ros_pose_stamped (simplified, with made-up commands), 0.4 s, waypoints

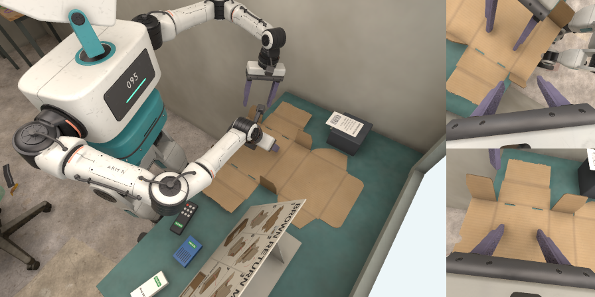R 486 182 19, 18 51 -84, 95 -32 0, 84. L 415 298 106, -13 -15 -98, -91 -39 18, 84. Base. Camera 590 -420 826, -25 53 -81, 94 34 -7
right_pose: {position: {x: 0.4862, y: 0.1824, z: 0.0190}, orientation: {x: -0.781, y: -0.558, z: -0.228, w: 0.161}}
right_gripper: {position: 0.0841}
left_pose: {position: {x: 0.4149, y: 0.2979, z: 0.1063}, orientation: {x: 0.832, y: -0.545, z: -0.015, w: 0.097}}
left_gripper: {position: 0.0838}
base: {forward: 0.0000, left: 0.0000, turn_left: 0.000}

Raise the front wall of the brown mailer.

right_pose: {position: {x: 0.4761, y: 0.1821, z: -0.0087}, orientation: {x: -0.784, y: -0.564, z: -0.210, w: 0.151}}
right_gripper: {position: 0.0844}
left_pose: {position: {x: 0.4151, y: 0.3030, z: 0.1020}, orientation: {x: 0.669, y: -0.743, z: -0.006, w: 0.032}}
